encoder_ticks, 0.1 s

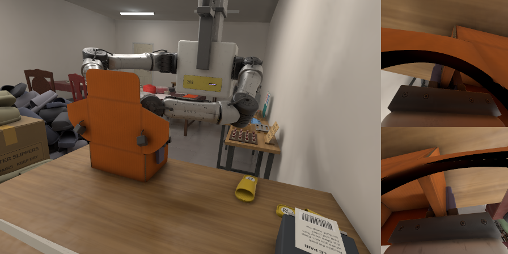R joints 88 37 -110 89 -92 69 -126, 564 -217 46, 0 -1 -100, -3 -100 1, 9. L joints 65 3 -72 68 56 -101 57, 576 -16 52, 1 14 -99, -3 -99 -15, 16. Torso joints 483. Base. Camera 1108 239 351, -92 -25 -30, -29 95 8
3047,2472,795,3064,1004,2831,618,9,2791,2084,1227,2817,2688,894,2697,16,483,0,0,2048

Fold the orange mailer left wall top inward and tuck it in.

3046,2470,796,3064,1003,2829,617,8,2783,2093,1237,2829,2693,905,2697,7,483,0,0,2048
